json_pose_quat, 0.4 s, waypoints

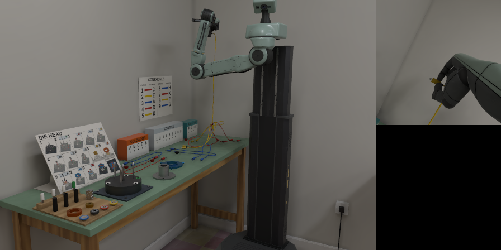R -112 -446 788, -58 -31 -75, -76 -12 63, 0, tips 22 41 128, 25 67 130, 8 54 76, -14 52 67. Base. Camera 1966 775 586, -81 -55 -18, -56 83 0
{"arm": {"position": [-0.112, -0.446, 0.788], "rotation": [0.322, 0.736, -0.580, -0.139], "gripper": 0.000, "thumb": [0.022, 0.041, 0.128], "index": [0.025, 0.067, 0.130], "middle": [0.008, 0.054, 0.076], "ring": [-0.014, 0.052, 0.067]}, "base": [0.000, 0.000, 0.000]}

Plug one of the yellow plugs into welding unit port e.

{"arm": {"position": [-0.263, -0.457, 0.794], "rotation": [0.344, 0.727, -0.574, -0.153], "thumb": [0.022, 0.048, 0.125], "index": [0.027, 0.058, 0.125], "middle": [0.008, 0.053, 0.077]}}
